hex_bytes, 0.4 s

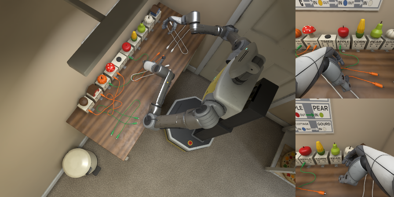R 214 1339 936, -43 84 -33, -61 0 79, 40, tips 14 23 134, 25 79 135, 6 79 135, -11 80 131. L 110 1437 709, 26 84 47, 95 -14 -27, 24, tips 15 -23 122, 17 -79 123, 6 -47 81, -11 -44 71. Base. Camera 1513, 5 96 29, 100 -6 0

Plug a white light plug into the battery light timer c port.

8008008008008008009E88008008008008008008008008008008008007B99C386A69179AB6AC59800800800800800800800800800800800800800800800
